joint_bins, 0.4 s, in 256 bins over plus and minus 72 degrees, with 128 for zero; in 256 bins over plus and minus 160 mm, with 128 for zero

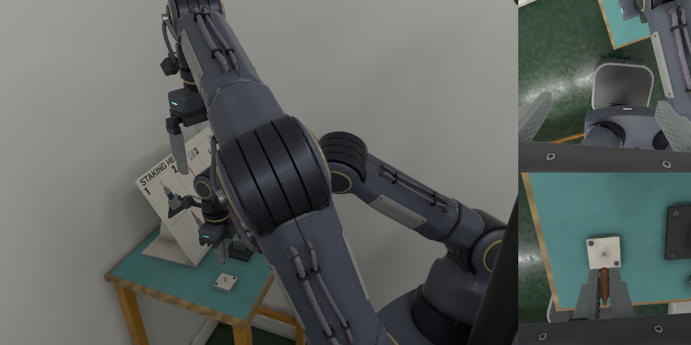R joints -49 73 -41 56 23 70 -4, 549 95 97, 0 -1 -100, 41 -91 1, 9. L joints -23 15 6 61 -21 112 22, 410 177 464, 0 0 -100, 0 -100 0, 110. Torso joints 480. Base. Camera -82 493 736, 67 -57 -47, -67 -74 -5

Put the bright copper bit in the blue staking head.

137 119 127 118 123 142 122 15 128 128 128 128 128 128 128 255 128 128 128 128
